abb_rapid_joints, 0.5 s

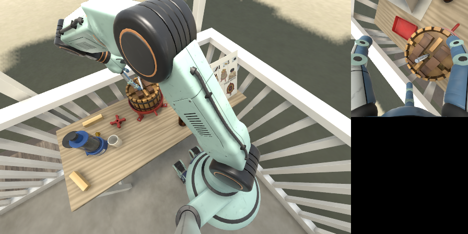R joints -25 30 74 -38 87 -57, 516 82 309, 1 -61 -79, -1 79 -61, 142, tips 0 -84 146, 72 42 146, -73 42 146. Torso joints 246. Base. Camera 28 174 714, 39 -25 -89, -54 -84 0
MoveAbsJ [-24.8,29.7,73.6,-37.6,87.1,-57.4], vmax, fine, tool0;
g_MoveTo 142.1;
Set_thumb [0.0,-83.8,145.7];
Set_index [72.2,41.6,145.6];
Set_middle [-72.8,41.9,145.7];
Set_torso [245.9];
Set_base [0.0,0.0,0.0];

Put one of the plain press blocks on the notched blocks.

MoveAbsJ [-24.9,29.7,73.6,-37.6,87.2,-57.3], vmax, fine, tool0;
Set_thumb [0.0,-84.6,145.1];
Set_index [71.6,41.2,146.2];
Set_middle [-73.2,41.2,145.5];
Set_base [-8.7,62.4,0.0];
